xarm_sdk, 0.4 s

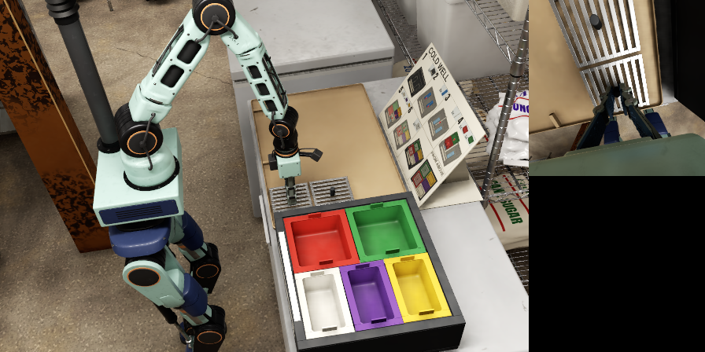R 395 3 36, 1 0 -100, 1 -100 0, 13. Base. Camera 290 -1151 1316, 2 70 -72, 99 -12 -9
arm.set_servo_cartesian([394.8, 3.5, 35.5, 179.9, -0.5, 0.3])
arm.set_gripper_position(81)
base.move(0.0, 0.0, 0.0)

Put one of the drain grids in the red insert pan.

arm.set_servo_cartesian([394.8, 3.5, 41.5, 179.9, -0.5, 0.3])
arm.set_gripper_position(0)
base.move(-0.1, 0.0, 0.0)
